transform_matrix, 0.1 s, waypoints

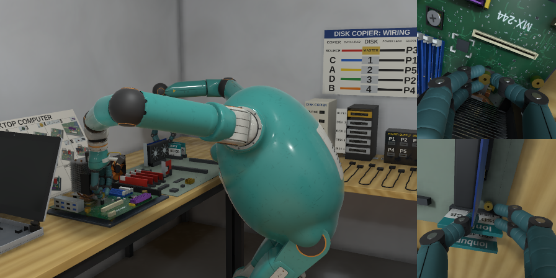R 480 -473 74, -4 0 -100, 99 -10 -4, 21, tips 0 -19 145, 12 18 146, -12 18 146. L 497 205 55, 4 -14 -99, 5 99 -14, 6, tips 0 13 145, 12 -10 146, -12 -10 146. Base. Camera -87 1540 500, 17 -97 -19, -98 -18 -1
right matrix: 0.103 0.994 -0.040 0.480 0.995 -0.103 -0.002 -0.473 -0.006 -0.040 -0.999 0.074; gripper: 0.021; thumb: 0.000 -0.019 0.145; index: 0.012 0.018 0.146; middle: -0.012 0.018 0.146
left matrix: -0.998 0.045 0.043 0.497 0.039 0.990 -0.137 0.205 -0.049 -0.135 -0.990 0.055; gripper: 0.006; thumb: 0.000 0.013 0.145; index: 0.012 -0.010 0.146; middle: -0.012 -0.010 0.146
base: 0.000 0.000 0.000

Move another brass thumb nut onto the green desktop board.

right matrix: 0.104 0.994 -0.035 0.480 0.995 -0.104 -0.003 -0.474 -0.006 -0.034 -0.999 0.065; gripper: 0.019; middle: -0.012 0.018 0.147
left gripper: 0.000; thumb: 0.000 0.002 0.140; index: 0.012 -0.001 0.143; middle: -0.012 0.000 0.142
